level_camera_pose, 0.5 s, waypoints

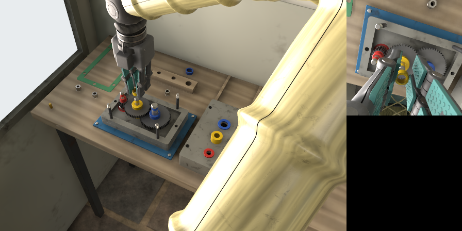R -86 583 576, 1 100 0, 89 -1 -45, 18. Camera 707, 0 77 63, 100 0 0
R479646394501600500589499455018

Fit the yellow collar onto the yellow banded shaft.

R479648394500600500589499455000
